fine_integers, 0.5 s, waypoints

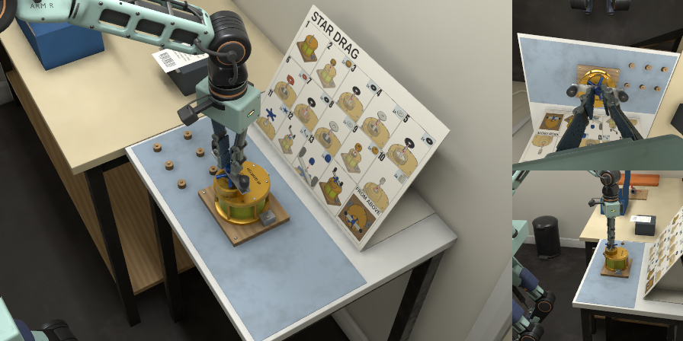R 551 -3 943, 0 0 -100, -29 96 0, 17. Base. Camera 116 -679 1857, 38 52 -76, 81 -58 1
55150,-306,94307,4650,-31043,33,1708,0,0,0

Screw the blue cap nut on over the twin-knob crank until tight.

55147,-282,94302,-2918,-31250,9,2728,1,-13,1
